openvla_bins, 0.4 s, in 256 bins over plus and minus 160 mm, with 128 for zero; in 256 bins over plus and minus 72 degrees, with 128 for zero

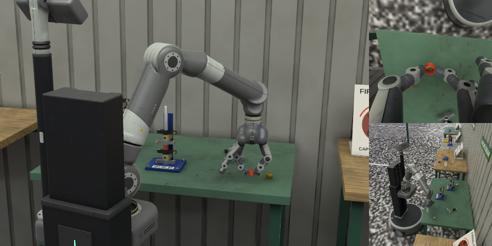R 244 167 1969, 0 96 27, -98 -5 19, 18, tips 0 -22 175, 30 103 172, 0 19 178, -30 103 172. Base. Camera 757, 1 -96 -27

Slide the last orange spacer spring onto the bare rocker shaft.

80 61 135 128 129 128 5 128 128 128 128 124 130 128 128 128 128 124 130 128 128 128
